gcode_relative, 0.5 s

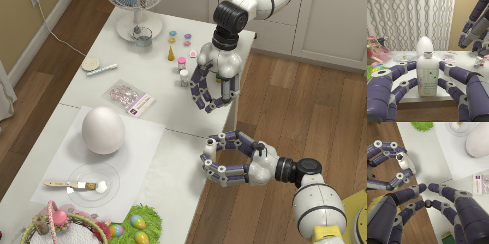R 865 35 192, 14 29 -95, 90 -44 0, 4, tips 29 -15 233, 29 14 233, -29 24 234, -29 -22 235. L 833 194 108, 97 -19 -13, -19 -98 0, 56, tips 30 40 234, 29 -42 234, -29 -42 234, -29 41 234. Camera 701 1245 1670, 13 -59 -79, -98 -18 -3

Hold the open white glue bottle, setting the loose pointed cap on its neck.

T1 G91 G1 X-52.9 Y55.0 Z29.4 A3.1 B-1.4 C27.9 S3.6
T2 G91 G1 X-32.4 Y-50.2 Z-2.2 A0.0 B-0.1 C-0.5 S41.7
